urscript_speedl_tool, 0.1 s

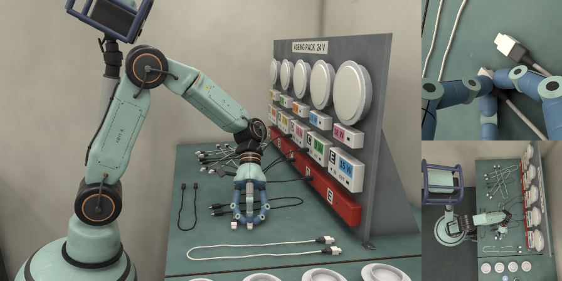R 83 438 737, -8 74 -67, 10 67 74, 6, tips 0 -8 141, 12 3 143, -12 3 143. Base. Camera 1252, -1 29 96, 100 4 0

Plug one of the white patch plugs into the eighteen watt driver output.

speedl(in_tool([0.000, 0.006, 0.004, 0.00, 0.00, 0.00]), a=5)
rq_move(255)
set_thumb([0.000, 0.000, 0.000])
set_index([0.000, 0.000, 0.000])
set_middle([0.000, 0.000, 0.000])
set_base([0.000, 0.000, 0.00])
